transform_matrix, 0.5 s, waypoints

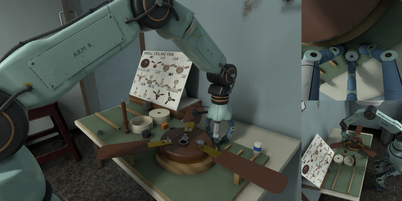R 552 -187 791, -1 0 -100, 98 20 -1, 35, tips 0 -25 147, 22 13 146, -22 13 146. Base. Camera -77 -395 1198, 72 60 -35, 62 -78 -8
matrix: -0.203 0.979 -0.012 0.552 0.979 0.203 0.003 -0.187 0.005 -0.011 -1.000 0.791; gripper: 0.035; thumb: 0.000 -0.025 0.147; index: 0.022 0.013 0.146; middle: -0.022 0.013 0.146
base: 0.000 0.000 0.000

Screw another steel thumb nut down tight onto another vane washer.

matrix: -0.201 0.979 -0.010 0.552 0.980 0.201 0.003 -0.187 0.005 -0.010 -1.000 0.791; gripper: 0.026; thumb: 0.000 -0.020 0.147; index: 0.019 0.011 0.146; middle: -0.018 0.011 0.146
